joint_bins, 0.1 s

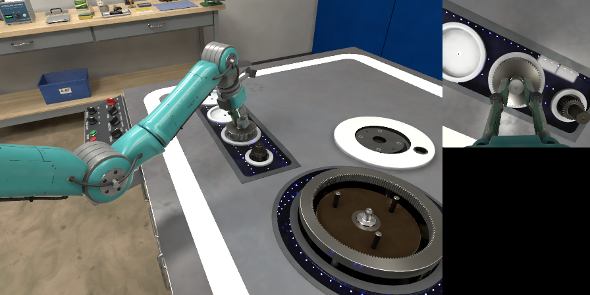R joints 18 49 66 0 -95 0, 1080 -251 59, 32 -10 -94, -31 -95 0, 25. Camera 322 -559 538, 73 37 -58, 42 -91 -5

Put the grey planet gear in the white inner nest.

128 128 128 128 129 128 0
